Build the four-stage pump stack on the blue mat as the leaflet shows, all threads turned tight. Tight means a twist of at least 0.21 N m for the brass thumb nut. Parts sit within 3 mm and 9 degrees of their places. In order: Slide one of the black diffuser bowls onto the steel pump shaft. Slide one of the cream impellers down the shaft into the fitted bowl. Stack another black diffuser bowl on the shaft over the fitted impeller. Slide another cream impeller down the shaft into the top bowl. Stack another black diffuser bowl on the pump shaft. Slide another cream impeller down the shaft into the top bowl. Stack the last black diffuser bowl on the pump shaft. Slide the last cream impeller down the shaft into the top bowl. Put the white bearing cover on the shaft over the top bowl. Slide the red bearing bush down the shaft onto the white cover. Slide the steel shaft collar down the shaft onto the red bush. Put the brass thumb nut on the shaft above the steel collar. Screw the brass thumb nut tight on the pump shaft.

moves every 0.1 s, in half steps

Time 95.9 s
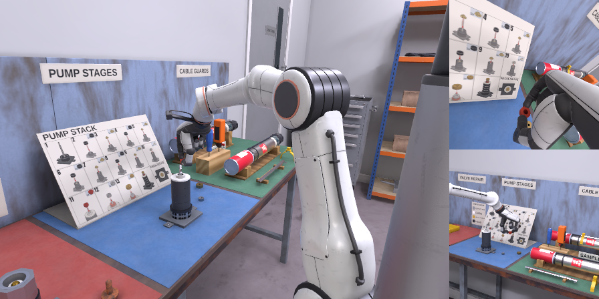C517 R467586487489599501461495592009t525545654i525587656m509563590r486560580l469560573e539512369

R510432413496470498500
R511440411496472500500m500501499r500501499
R512448405496474500500
R513458403496478500500
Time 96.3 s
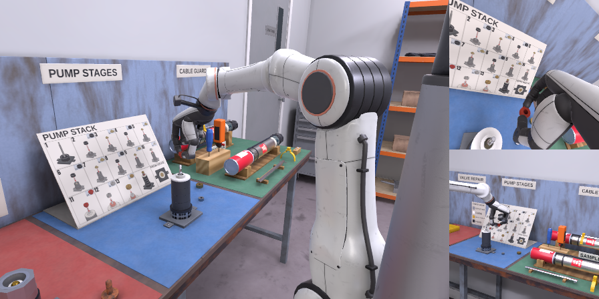C517 R470574468490599498443495582009t525545654i525587656m509564589r486561580l469560572e546508355

R510472404498484499500
R509484412498490499500
R506496433496494500500
R506504461
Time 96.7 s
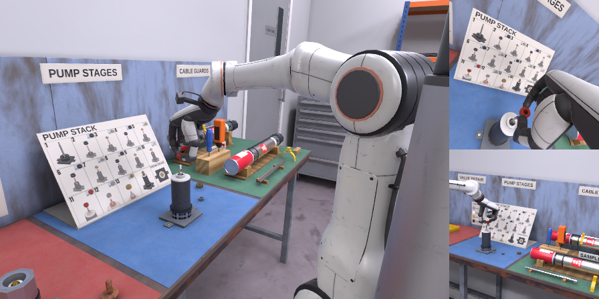C517 R471571451489599498438495578009t525545654i525587656m509564589r486561580l469560572e553507341

R501506481
hold
R503500499
hold
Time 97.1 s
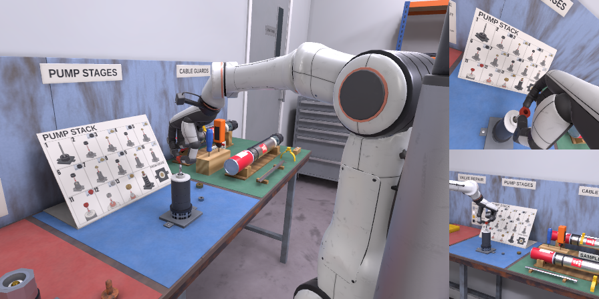C517 R471572450490599496438496578009t525545654i525587656m509564589r486561580l469560572e554507340

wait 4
R500498500
hold
hold
hold
R500502500
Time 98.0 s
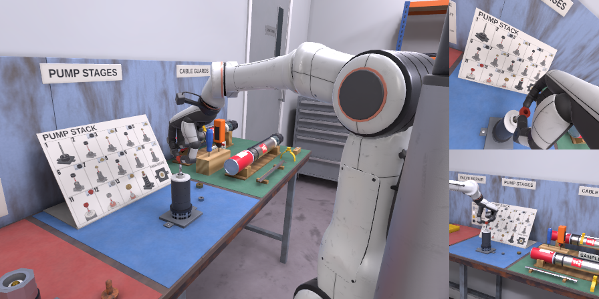C517 R471572450490599496438496578009t525545654i525587656m509564589r486561580l469560572e554507340

R499504502
R500510500
R501516498
R501520498
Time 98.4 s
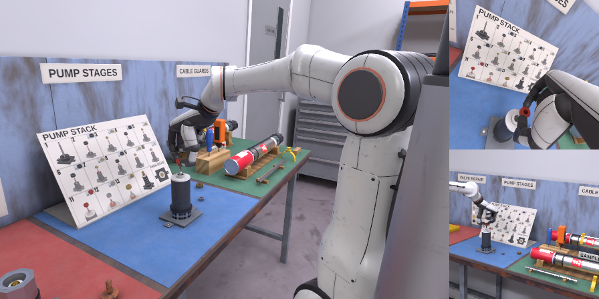C517 R471574450490599496438497578009t525545654i525587656m509564589r486561580l469560572e554507340

R500522500
R502526501
R503528499
R502522501
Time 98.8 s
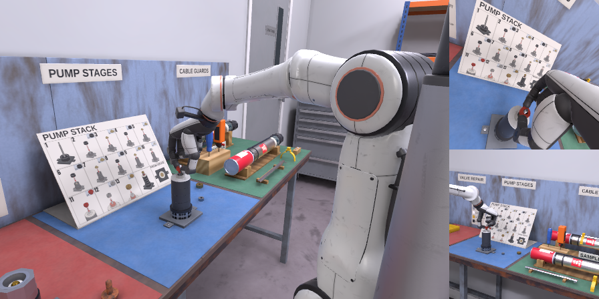C517 R471581450490599496438497578009t525545654i525587656m509564589r486561580l469560572e554507341

R500514500
R501508498
R501504498
hold
